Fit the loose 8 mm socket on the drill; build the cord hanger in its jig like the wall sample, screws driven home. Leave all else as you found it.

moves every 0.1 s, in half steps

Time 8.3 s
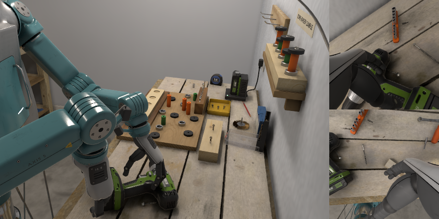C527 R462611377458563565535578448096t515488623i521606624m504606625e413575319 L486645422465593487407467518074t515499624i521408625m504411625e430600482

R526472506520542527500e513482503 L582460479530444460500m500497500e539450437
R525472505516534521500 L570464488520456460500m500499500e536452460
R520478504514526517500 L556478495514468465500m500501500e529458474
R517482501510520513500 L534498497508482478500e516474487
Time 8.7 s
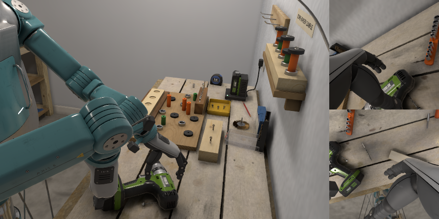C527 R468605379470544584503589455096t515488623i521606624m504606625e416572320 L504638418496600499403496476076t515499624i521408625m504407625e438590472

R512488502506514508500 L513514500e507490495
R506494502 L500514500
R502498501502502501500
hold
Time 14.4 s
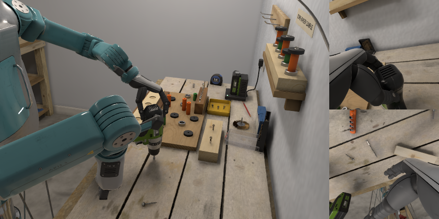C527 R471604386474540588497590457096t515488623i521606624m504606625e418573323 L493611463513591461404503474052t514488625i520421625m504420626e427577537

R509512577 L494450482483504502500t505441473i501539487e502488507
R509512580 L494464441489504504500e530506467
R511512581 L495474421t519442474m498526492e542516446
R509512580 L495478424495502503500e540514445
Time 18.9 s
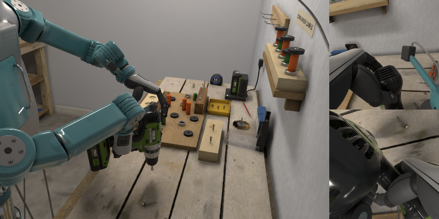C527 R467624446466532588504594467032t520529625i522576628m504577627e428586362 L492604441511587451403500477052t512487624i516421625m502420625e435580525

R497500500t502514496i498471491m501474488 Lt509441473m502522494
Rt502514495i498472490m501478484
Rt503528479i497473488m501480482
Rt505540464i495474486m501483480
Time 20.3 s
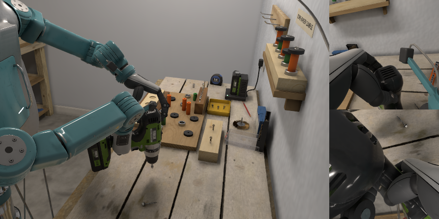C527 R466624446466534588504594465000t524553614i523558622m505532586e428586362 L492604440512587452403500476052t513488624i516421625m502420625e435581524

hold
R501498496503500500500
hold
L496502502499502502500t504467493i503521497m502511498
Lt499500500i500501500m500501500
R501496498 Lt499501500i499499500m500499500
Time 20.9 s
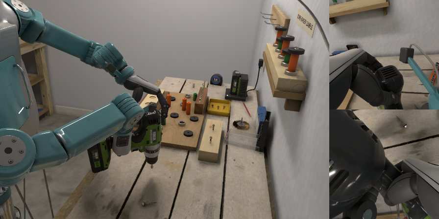C527 R466625446466534588504594465000t524553614i523558622m505532586e428586362 L492604440514586451403502476054t514489625i517420625m502420625e435581524

Lt499501500i499499500m500498500
Lt500501500i499499500m500498500
Rt505531470m499495486 Lt500502500i500500499m500499500
Lt501507499i502494500m501493500
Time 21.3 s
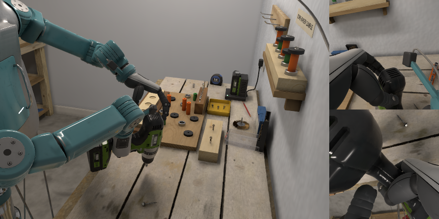C527 R466625445466532588502594467000t524554614i523559622m505531583e427587362 L492603441512586451403500477061t513491625i515414625m502416625e435580525

Rt504531469i496474485 Lt501510499i503487500m502485500
Rm499495487 Lt502511500i504483500m502481500
Lt501506500i505486499m502490500
Lt501502500i504496500m501500500
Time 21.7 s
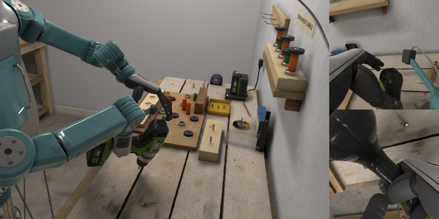C527 R466625446465531589501595468000t524560609i522562623m505530581e428586362 L492604441511586451403500477090t515502624i519396624m504399625e435581525

Rt503524475m499497488 Lt500499500i502505501m500505500
Rt503522478i497472485m500498488 Li500508501m500505500
Rt503520482 Li500507500m500504500
Rt503518485i497473486 Li500505500m500504500
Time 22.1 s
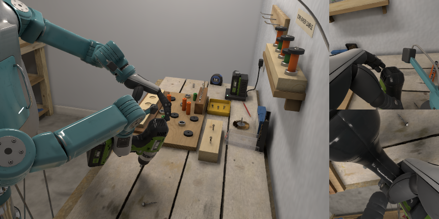C527 R466625446465531589501595468000t524564603i523562622m505532581e428586362 L492604441511586451403500477082t515501624i521404625m504405625e435581525

Rt502516488i497474487m500496487 Lm500502500
hold
hold
L497494503
L496484507
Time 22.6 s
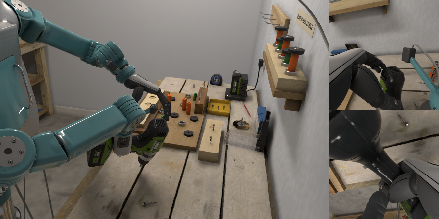C527 R466624446465531589502595468000t524563603i522562621m505533581e428586362 L492604441511587451403500477080t515501624i521406625m504406625e435580525

L494470516
L492456525e504472524
L492464535506506499500
L493492543513520497500
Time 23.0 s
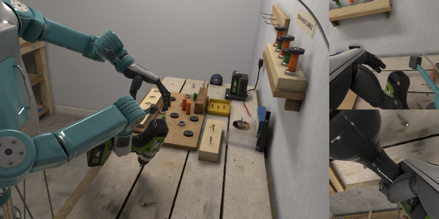C527 R466625446465531589502595468000t524563603i522562621m505533581e428587362 L491597445511587451403500477080t515501624i521406625m504406625e435576530

R500488497495500493500 L497530542521532497500
R499480494492500494500 L500564528528544494500
R500466490491500492500 L502584517532550493500
R501450483488502493500 L503592513534552494500
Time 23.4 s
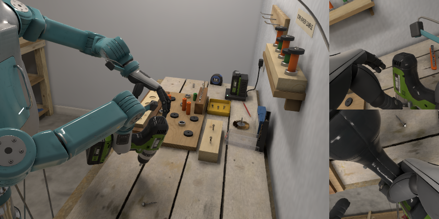C527 R466622445465533588502594466000t524563603i522562621m505533581e429585361 L491608453502594467400505508080t515501624i521406625m504406625e431574536

R502428476485502493500e519462477 L503592513534550494500
R502416473484502492500e522452477 L503588513531550494500
R502416473484502492500e522452482 L501578511528546494500
R502426476484502492500e519458487 L500566510524538493500
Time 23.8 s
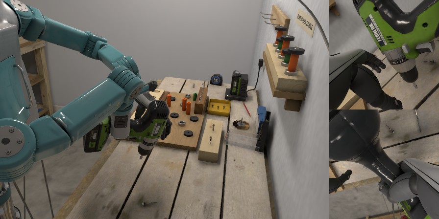C527 R467607440468541585503590457000t524563603i522562621m505533581e432578357 L491627456498599489410503544080t515501624i521406625m504406625e431575534

R501442483485502493500e516462493 L499550507519528495500
R500458487489502494500e513466490 L499534504513520497500
R499474492492500494500e509474492 L499518502507512498500
Re505484494 L499506502
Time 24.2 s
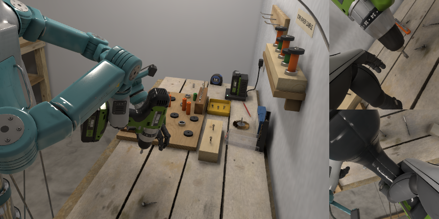C527 R467600437470547583504588452000t524563603i522562621m505533581e435572356 L492636458500600500418500558080t515501624i521406625m504406625e432576533

R500490497
hold
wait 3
L497498500
R501494498
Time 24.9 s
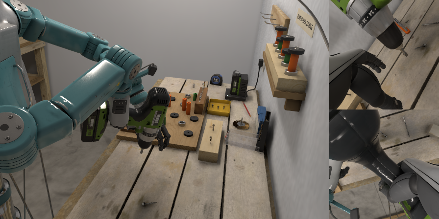C527 R467599437469547583504588452000t524563603i522562621m505533581e435571355 L492636458500600500418500558080t515501624i521406625m504406625e432576533

L497498500
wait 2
B500501500
B500505500
B500509499
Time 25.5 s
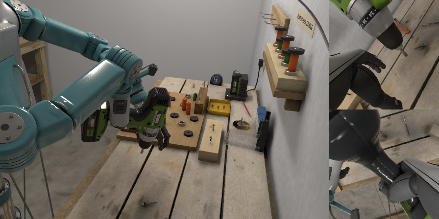C527 R467599437469547583504588452000t524563603i522562621m505533581e435571356 L491635458500600500418500558080t515501624i521406625m504406625e432576534

B500514498
B500519498
R500492500495500493500 B500524498
B500528497
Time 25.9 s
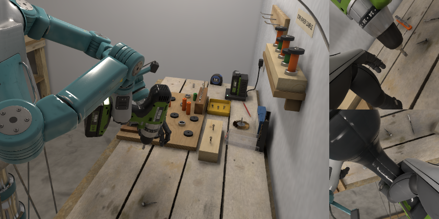C527 R468599444470547583504588452000t524563603i522562621m505533581e435571364 L493635466500600500419500558080t515501624i521406625m504406625e434576541

R499494502494500492500 B501532497
B501536496
B500541496
R500492500 B500545495
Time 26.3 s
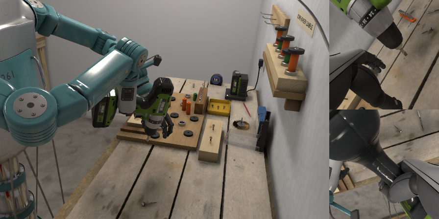C527 R471600459471548583504587451000t524563603i522562621m505533581e437571378 L495635480500600500419500559080t515501624i521406625m504406625e437576556

B501548495
R500492500495500493500 B501552495
B500555495
B500558494
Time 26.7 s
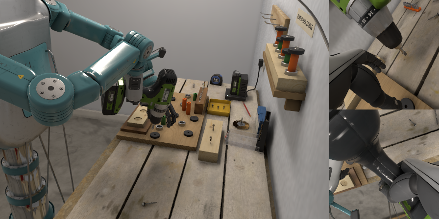C527 R474599477473549583503587450000t524563603i522562621m505533581e439571400 L499635497500600500420500560080t515501624i521406625m504406625e442576577

B501561494
B501564493
B501566493
B501568493
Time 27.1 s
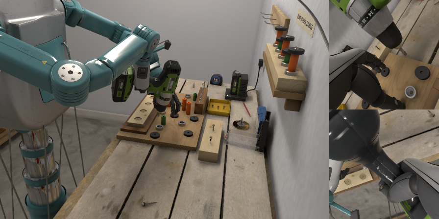C527 R478599502475549584503587450000t524563603i522562621m505533581e442571426 L504635521500600500421500562080t515501624i521406625m504406625e449576603

B501570493
B501572493
B501573493
B501574492
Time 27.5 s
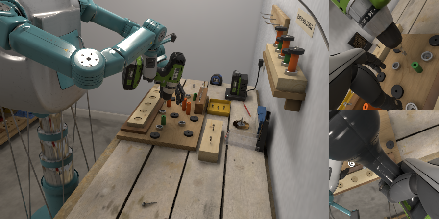C527 R485599534477549584501587450000t524563603i522562621m505533581e447571455 L511635553500600500423500564080t515501624i521406625m504406625e457576632

B501574492
B501574492
B501574493
B501575493
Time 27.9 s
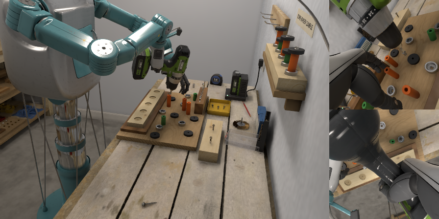C527 R492599563479549585500587450000t524563603i522562621m505533581e452571485 L518635582500600500424500565080t515501624i521406625m504406625e467576662

B501574493
B501573492
B501571492
B501570493
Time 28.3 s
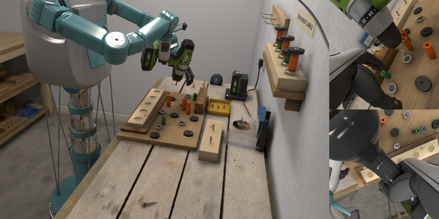C527 R499599592480549585499587450000t524563603i522562621m505533581e458571515 L526635610500600500426500567080t515501624i521406625m504406625e476576691

B501568493
B500566493
B500564494
B501561494
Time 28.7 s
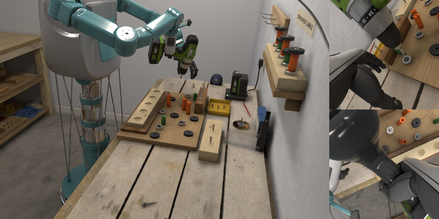C527 R506600615482549585498587450000t524563603i522562621m505533581e463571542 L533635633500600500427500569080t515501624i521406625m504406625e486576718

B501558494
B501555494
B501552495
B500548495
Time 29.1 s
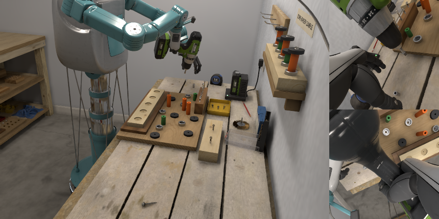C527 R513600637484549586497587450000t524563603i522562621m505533581e469571564 L540635654500600500428500570080t515501624i521406625m504406625e494576740

B500544496
B500540496
B501537496
B501532496
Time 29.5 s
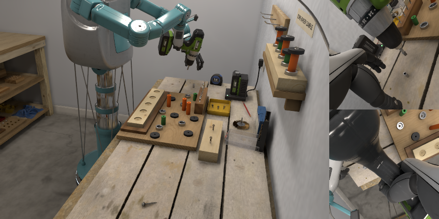C527 R519599656485549586497587450000t524563603i522562621m505533581e473571581 L546635672500600500429500571080t515501624i521406625m504406625e501576756

B500528497
B500523498
B500518498
B500514499
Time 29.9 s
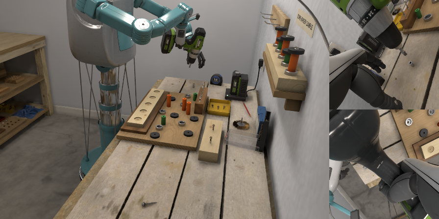C527 R522599665485549586496587450000t524563603i522562621m505533581e476571591 L549635682500600500430500571080t515501624i521406625m504406625e505576765

B500509499
B500504500
hold
hold
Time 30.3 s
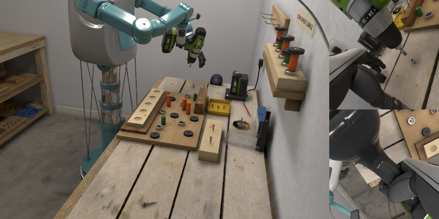C527 R522599667485549586496587450000t524563603i522562621m505533581e476571593 L550635684500600500430500571080t515501624i521406625m504406625e505576768

hold
hold
R498500499 L499508502t500498500i500501500m500501500
R498508496494498498500 L502520501t500492500i500506500m500507500
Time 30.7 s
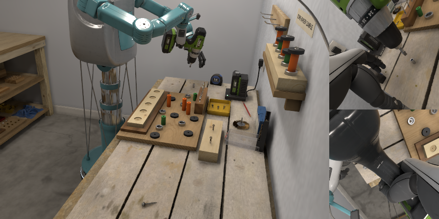C527 R522600667486549586496587450000t524563603i522562621m505533581e476571593 L550636683500600500430500571080t515501624i521406625m504406625e505576768

R499520494493496499500 L503538503t500487500i500512500m500512500
R501528496492496501500 L505552504500502500500t500487500i500512500m500512500
R501540496492494501500 L505560504t501494500i500503500m500502500
R501548496492492504500 L506556502t502476497i500514499m500508499
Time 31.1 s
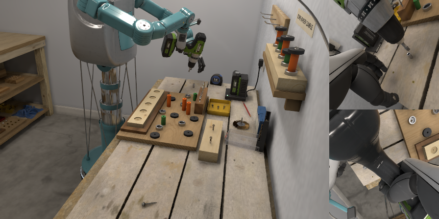C527 R522607666481550584495585448000t524563603i522562621m505533581e476573595 L551646684500600500431500572055t515488624i521417626m504418625e504580766

R501554496492492504500 L504544501t500498500i500503500m500503500
R500552497492494504500 L503530503500502500500t501483497i500513498m500509499
R500542497493496499500 L499514502t499509501i500496500m500499500
R500532497
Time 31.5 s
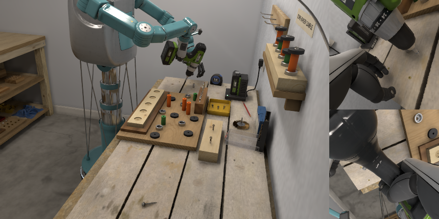C527 R522619666474551582492584446000t524563603i522562621m505533581e476576599 L552653684500600500431500573034t516475623i521427625m504424625e503583764

R500522497
R501510498
R501500498 Lt500502500
hold
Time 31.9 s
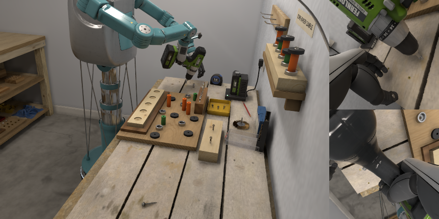C527 R522624666474551582492584446000t524563603i522562621m505533581e475578600 L552653684500600500431500573049t515485624i521421625m504421625e503583764

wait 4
R500492497
hold
hold
hold
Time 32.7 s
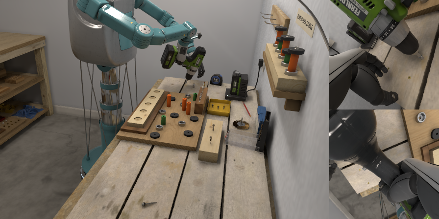C527 R522624666474551582493584446000t524563603i522562621m505533581e475578600 L552653684500600500431500573050t515485624i521421625m504421625e503583764

R503486503495500491500 L503494503500498500500t500506500i500495500m500494500
R506478505493502486500 L506486505497494500500t500511500i500489500m500489500
R509472508490504484500i498475487 L509472508496490502500t500512500i500488500m500488500
R510470510488504483500 L514460511493486505500
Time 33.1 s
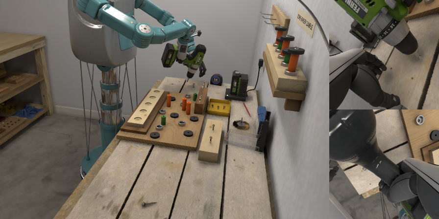C527 R523621667478554581496583444000t524563603i522562621m505533581e476577599 L553650685499600498429500570069t515495624i521411625m504411625e503582765

R511468515488502480500 L520446517492482506500
R514466517488504477500 L522436521489476507500
R519468521486504476500 L523422522486472507500
R521472522485504477500 L523410522485470509500e504464527
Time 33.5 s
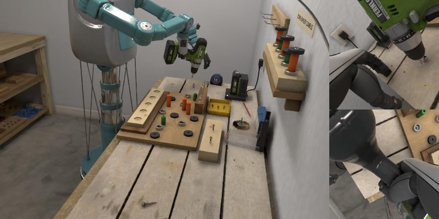C527 R527616670487561578504579439000t524563603i522562621m505533581e477574601 L558637689495599490418502557076t515499624i521408625m504407625e503577769

R519476521487504479500 L522404518485468509500e504464524
R514480517488504480500 L517404511484466507500e503468518
R513482513490504481500 L510402503484466507500
R510486510491502485500 L504400498484466507500
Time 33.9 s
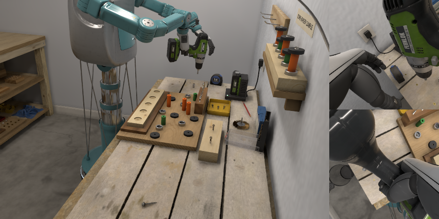C527 R530614674495567574510575434000t524563603i523562621m505533581e479572604 L562619691493598479408502538076t515499624i521408625m504407625e504570774

R505488507 L496402489482466506500
R502490501 L491402482482466503500
R500492497495502496500 L486404473482468503500
L481408466482468503500
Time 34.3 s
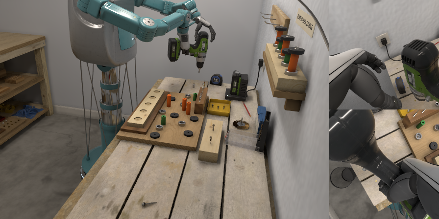C527 R532614676498568574512573433000t524563603i523562621m505533581e480571605 L561596687497593464401502511076t515499624i521408625m504407625e506567773

L477418458480468502500e525486469
Re503494497 L474436453480468502500
L479480447486476501500
L489522447492486501500
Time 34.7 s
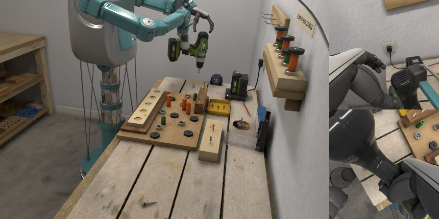C527 R532614676498568574512573433000t524563603i523562621m505533581e480571605 L557584677505588452401500490076t515499624i521408625m504407625e511566765

L496544458496494499500
L500542472
L501530483500500500500
L499518489
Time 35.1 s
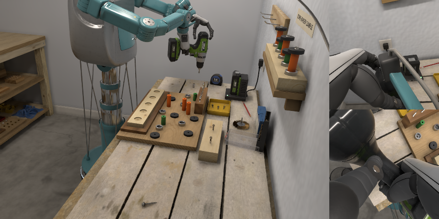C527 R532614675498568573511573433000t524563603i523562621m505533581e480571605 L557592670507587451401500487076t515499624i521408625m504407625e512571759

L499508494
hold
hold
hold
Lt500494500i500506500m500505500
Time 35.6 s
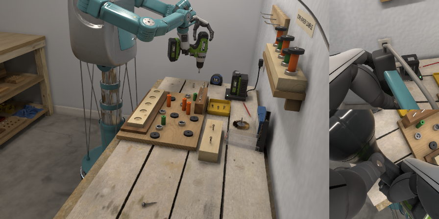C527 R532614675498568574512573433000t524563603i523562621m505533581e480571605 L557593669507587451401500487076t515498624i521408625m504408625e512572758

hold
Li500506500m500505500
Lt500495500i500505500m500505500
Lt500495500i500505500m500505500
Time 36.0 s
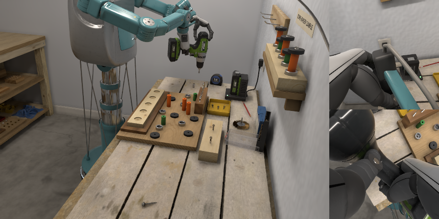C527 R532614675498568574511573433000t524563603i523562621m505533581e480571605 L557593669506587451401500487061t515491624i521416625m504414625e512572758

Li500505500m500505500
Lt500496500i500505500m500505500
Lt500501500i500501500m500505500
Lt501500500m500500501
Lt501477497i499514498m500506499
Lt504455488i499528494m500513497
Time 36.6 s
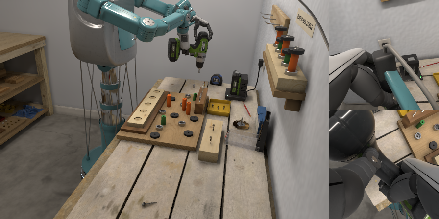C527 R532614675498568574512573433000t524563603i523562621m505533581e480571605 L557593669507587451401500487057t515490624i521418625m504418625e512572759

Lt506442476i499539488m500520494
hold
Lt506443474i499541486m501523493
hold
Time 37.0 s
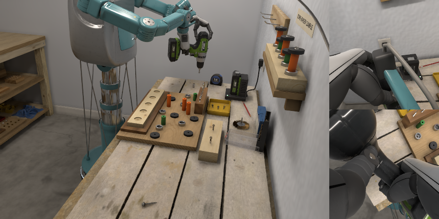C527 R532614675498568574511573433000t524563603i522562621m505533581e480571605 L557593669506587451401500487052t518487625i531421625m505420625e512572759

hold
Lt502441473i485537487m500519494
hold
hold
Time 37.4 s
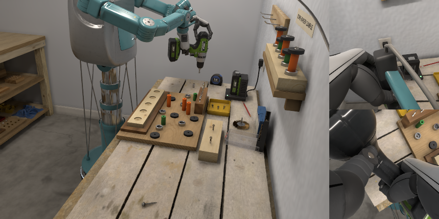C527 R532614675499568574511573433000t524563603i522562621m505533581e480571605 L557593669506587451401499486051t518487624i518421625m502421624e512572758

Rt491482514i500505497m500504514
Rt487464516i500514498m500512519
Rt487461515i499528503m500513519 L497498500t503442474m503520495
Rt486454509i497528502m500517518
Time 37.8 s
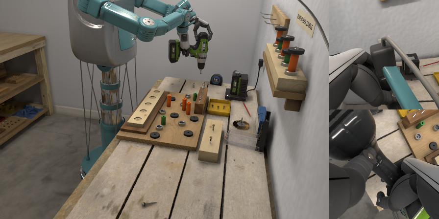C527 R532613676499568574513573433019t513531618i522584622m505546602e480571605 L557594669507587451401500487052t514487624i516421625m501420625e512572759

R498506499499500502500t489460503i495529497m500520515
Rt490471502i495529492m498522513 Li504540487m504522493
Ri501512499m496525510
Ri504498504m497527507
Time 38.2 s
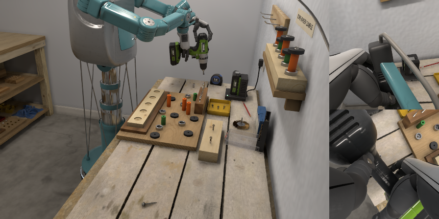C527 R532614676498568574512573433081t501497621i519611618m502575619e480571605 L557595669508587451401502487052t507487624i517421625m502419625e511573759

Rt498499500i504490506m500528504
Rt498500501i501492505m502521503
Rt497501501i500495503m502513503 Lt518442475i502538487m502524493
Rm501504503
